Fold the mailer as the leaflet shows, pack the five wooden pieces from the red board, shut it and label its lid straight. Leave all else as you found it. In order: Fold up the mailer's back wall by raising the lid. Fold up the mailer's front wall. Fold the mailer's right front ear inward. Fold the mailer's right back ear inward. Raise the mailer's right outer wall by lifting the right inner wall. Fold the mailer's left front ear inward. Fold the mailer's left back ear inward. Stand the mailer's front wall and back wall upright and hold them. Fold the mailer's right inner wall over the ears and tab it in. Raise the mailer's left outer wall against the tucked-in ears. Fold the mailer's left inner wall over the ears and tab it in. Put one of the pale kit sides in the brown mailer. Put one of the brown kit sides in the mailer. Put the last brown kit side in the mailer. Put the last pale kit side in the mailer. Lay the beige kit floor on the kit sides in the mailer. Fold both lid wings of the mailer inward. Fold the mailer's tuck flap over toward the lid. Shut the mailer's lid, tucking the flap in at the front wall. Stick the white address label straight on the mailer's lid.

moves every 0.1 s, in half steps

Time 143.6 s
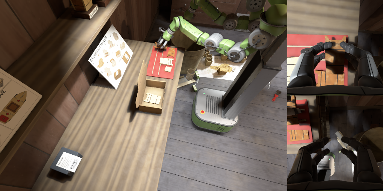C555 R579710579467594509527500596032t518476646i518524647m482524646r482476647e664682545 L530727544451586511521500598018t519520644i518486642m482467647r482534647e616680483

hold
hold
hold
hold
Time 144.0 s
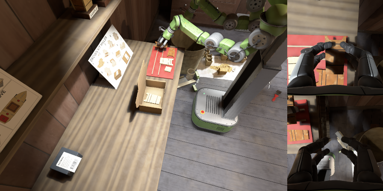C555 R579710579467594509527500596032t518476646i518524647m482524646r482476647e664682545 L530727544451587511521500598018t519520644i518486642m482467647r482534647e616679483

L501498499
hold
hold
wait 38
L501450487
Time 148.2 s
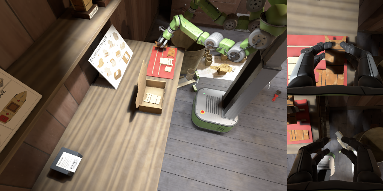C555 R579710579467594509527500596032t518476646i518524647m482524646r482476647e664682545 L530726544451587510521500598018t519520644i518486642m482467647r482534647e616679483

L499408472
L497418436
L497460400500502500500
L492484379
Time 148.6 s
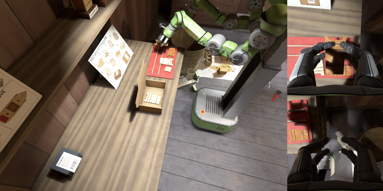C555 R579710580467594509527500596032t518476646i518524647m482524646r482476647e664682545 L529712529451586512522500597018t519520644i518486642m482467647r482534647e617677476

L492496373500502497500
L493502374499504496500
L492504376
L493502377499502499500
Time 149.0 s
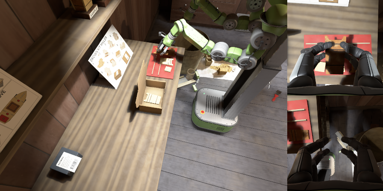C555 R579710579467594509527500596032t518476646i518524647m482524646r482476647e664682545 L527713503453587513525499597018t519520644i518486642m482467647r482534647e621682462

L495502376499502499500
L493502377499502499500e512516450
L493502377499504499500e506514453
L490502377e503508456
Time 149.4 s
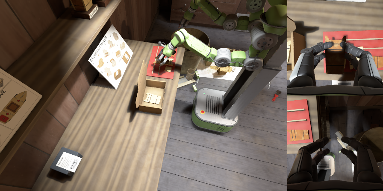C555 R579710579467594509527500596032t518476646i518524647m482524646r482476647e664683546 L525713477454588514527499596018t519520644i518486642m482467647r482534647e624686451

L486500379499502499500e496502460
L481500382499502499500e484500462
L476500383499502499500
L472500385499502499500
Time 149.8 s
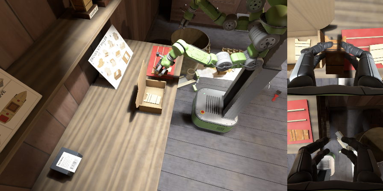C555 R579710579467594509527500596032t518476646i518524647m482524646r482476647e664683546 L520713451455588514529499596018t519520644i518486642m482467647r482534647e621686442

L471500383499502499500
L469500382
L469504385499500501500
L467522393
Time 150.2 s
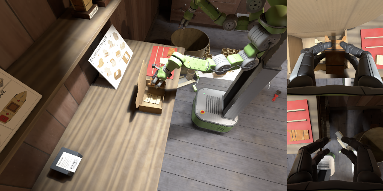C555 R579710579467594509527500596032t518476646i518524647m482524646r482476647e664683546 L513715426455588515530499595018t519520644i518486642m482467647r482534647e614682433

L466544406
L473576435
L484598465
L496592487
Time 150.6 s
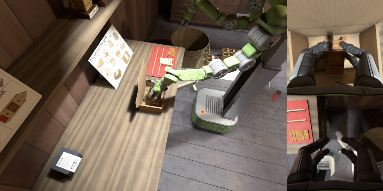C555 R578710579467594509527500596032t518476646i518524647m482524646r482476647e664683546 L507732414456588515530499595018t519520644i518486642m482467647r482534647e609685426

L501566499t500501500i500499501m500520495
L504534504t500506501i500493502m500513497r500486497
L503510503t500516502i500481504m500501499r500499499
Lt500521503i500474504m500492500r500508500
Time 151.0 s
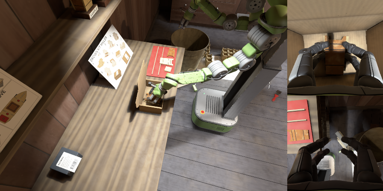C555 R579710579467594509527500596032t518476646i518524647m482524646r482476647e664683546 L507739414455588514530500595040t519530646i518474645m482465646r482535646e609688426

Lt500517502i500478502m500490500r500509500
Lm500490500r500509500
Lm500496500r500504500
Lr500501500
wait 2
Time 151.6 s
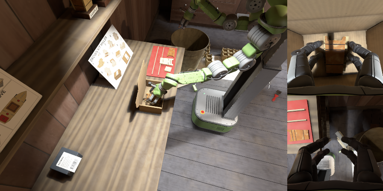C555 R579710579467594509527500596032t518476646i518524647m482524646r482476647e664683546 L507739414455588514530500595070t519543647i518457646m482456647r482543647e609688427

hold
L503498503
L503496506
hold
hold
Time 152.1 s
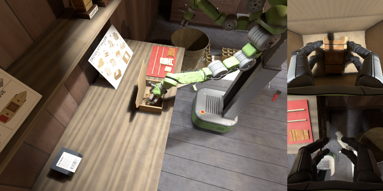C555 R579710579467594509527500596032t518476646i518524647m482524646r482476647e664683546 L507738414455588514530500595070t519543647i518457646m482456647r482543647e610688427

hold
L503474500
L504446499i500499500
L511416500
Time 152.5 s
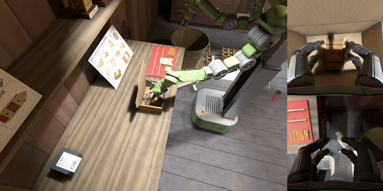C555 R579710579467594509527500596032t518476646i518524647m482524646r482476647e664683546 L508731414455588514530500595070t519543647i518457646m482456647r482543647e610686427

L521400507e504472501
L537408530e517484514
L552430556
L562462579
